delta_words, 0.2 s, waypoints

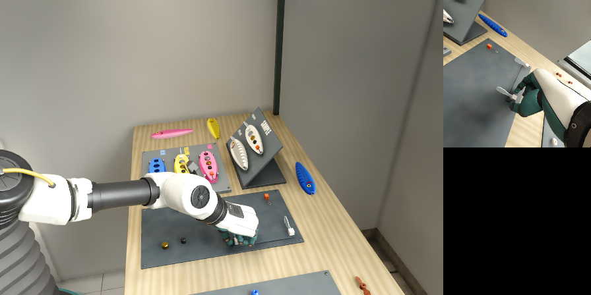R 14 626 595, -3 99 14, 98 0 22, 12, tips 15 27 125, 15 66 125, 7 43 74, -10 40 66, -21 39 59. Base. Camera 646, -2 53 85, 100 4 0

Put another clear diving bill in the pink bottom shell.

R left 1 down 2 near 1 tipaway 0 open 1t500500500i500500500m500500500r500500499l500500500 B500500500
